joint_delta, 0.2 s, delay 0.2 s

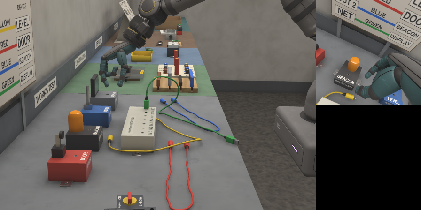R joints 13 34 1 81 -149 -36 163, 619 -33 1024, -4 36 -93, 99 -14 -9, 13, tips 14 22 105, 12 58 105, 6 37 62. Torso joints 589. Base. Camera 474 1023 1290, 3 -96 -29, -100 -3 1

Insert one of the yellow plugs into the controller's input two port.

R214672118393632430577499t499500500i497500499m500500500 B500500500
